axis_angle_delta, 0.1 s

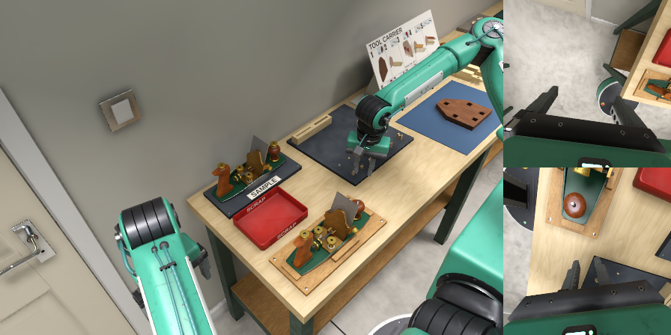R 472 -113 109, 0 1 -100, 91 42 0, 28. L 463 527 260, 0 0 -100, 0 -100 0, 110. Base. Camera 90 627 894, 56 -46 -69, -69 -72 -9

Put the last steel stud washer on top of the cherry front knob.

right position: 2.1 -4.1 -0.1; rotation: -0.02 -0.01 1.00 9.2
left position: 0.0 0.0 0.0; rotation: 0.81 -0.55 0.19 0.1
base: 0.0 0.0 0.0
